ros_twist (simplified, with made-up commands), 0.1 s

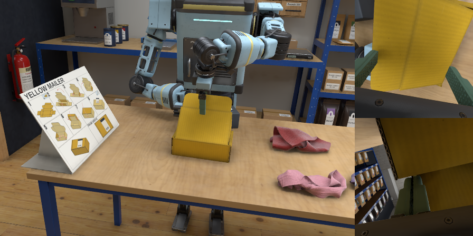R 438 -71 94, 99 -7 -14, 7 100 2, 2. L 488 20 207, -35 2 -94, 93 -5 -35, 108. Base. Camera 1558 99 571, -91 -15 -38, -18 98 3

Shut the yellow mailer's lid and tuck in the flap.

right_twist: {linear: {x: 0.000, y: 0.000, z: 0.000}, angular: {x: 0.00, y: 0.00, z: 0.00}}
right_gripper: {position: 0.000}
left_twist: {linear: {x: -0.003, y: -0.062, z: -0.014}, angular: {x: 0.00, y: 0.00, z: 0.00}}
left_gripper: {position: 0.108}
cmd_vel: {linear: {x: 0.000, y: 0.000}, angular: {z: 0.00}}
